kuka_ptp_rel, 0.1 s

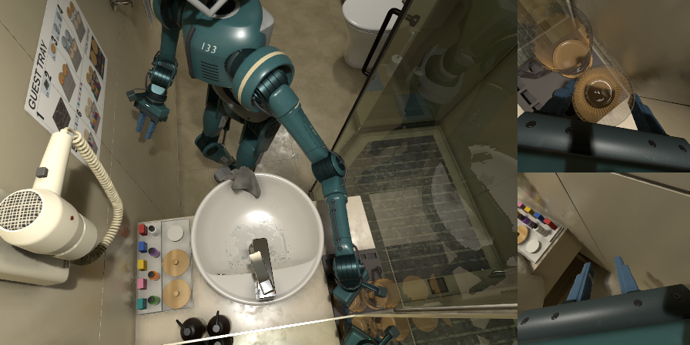R joints 13 13 -51 137 -9 -102 38, 369 -41 982, 66 14 -74, 20 -98 -1, 35. L joints -17 51 52 66 25 -79 49, 177 813 900, -6 45 -89, 99 14 1, 83. Torso joints 465. Base. Camera 458 641 1912, -29 -30 -91, -76 64 3

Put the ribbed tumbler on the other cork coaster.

L: GRIP(94.3)
